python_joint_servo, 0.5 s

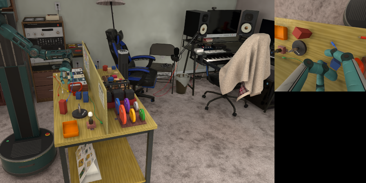R joints -76 40 53 -60 -99 -88, 331 440 1013, 32 -13 -94, -87 35 -34, 32, tips 0 29 107, 19 11 152, -19 11 152. Torso joints 832. Base. Camera 2110 422 1792, -84 30 -45, 32 95 3
arm.servo_j([-1.335, 0.691, 0.933, -1.048, -1.724, -1.544])
arm.gripper.move(0.032)
arm.move_thumb(0.000, 0.029, 0.107)
arm.move_index(0.019, 0.011, 0.152)
arm.move_middle(-0.019, 0.011, 0.152)
torso.move(0.832)
base.move(0.000, 0.000, 0.000)

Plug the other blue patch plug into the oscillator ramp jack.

arm.servo_j([-1.336, 0.689, 0.938, -1.048, -1.727, -1.545])
arm.move_thumb(0.000, 0.030, 0.106)
arm.move_middle(-0.019, 0.010, 0.152)
base.move(-0.024, 0.000, 0.008)
